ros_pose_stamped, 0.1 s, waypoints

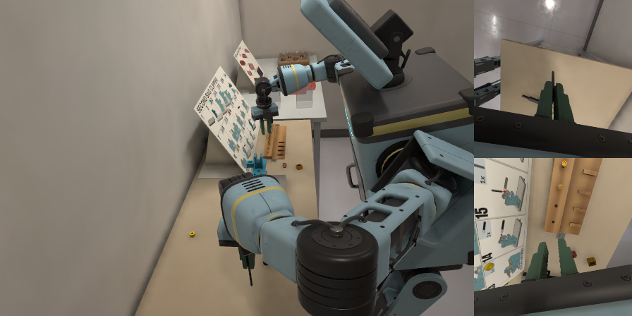R 393 -561 138, 0 1 -100, -92 -39 0, 18. L 367 270 220, 0 0 -100, 100 0 0, 5. Base. Camera 243 826 851, 18 -84 -52, -98 -15 -11
right_pose: {position: {x: 0.3935, y: -0.5613, z: 0.1377}, orientation: {x: -0.835, y: 0.550, z: 0.003, w: 0.002}}
right_gripper: {position: 0.0177}
left_pose: {position: {x: 0.3671, y: 0.2704, z: 0.2201}, orientation: {x: -0.709, y: -0.705, z: 0.002, w: 0.000}}
left_gripper: {position: 0.0045}
base: {forward: 0.0000, left: 0.0000, turn_left: 0.000}

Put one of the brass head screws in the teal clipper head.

right_pose: {position: {x: 0.3933, y: -0.6708, z: 0.0929}, orientation: {x: -0.861, y: 0.508, z: 0.000, w: -0.003}}
left_pose: {position: {x: 0.3670, y: 0.2701, z: 0.2204}, orientation: {x: -0.714, y: -0.700, z: 0.000, w: -0.001}}
left_gripper: {position: 0.0003}
base: {forward: 0.0001, left: 0.0002, turn_left: 0.000}
